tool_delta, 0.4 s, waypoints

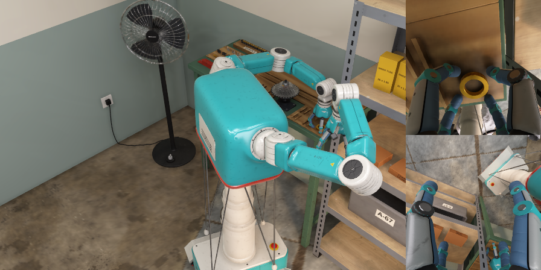R 396 1003 1113, 0 100 0, -31 0 95, 126, tips 0 -73 123, 72 0 123, 0 72 123, -72 0 123. L 456 1251 1518, 0 100 0, 96 0 -27, 55, tips 0 34 123, 34 0 123, 0 -34 123, -34 0 123. Base. Camera 1263, -4 64 77, 100 7 0

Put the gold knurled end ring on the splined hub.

R500500500500500500500i500500500r500500500 L500500501500500500475t500487500i488500500m500512500r512500500 B500500500
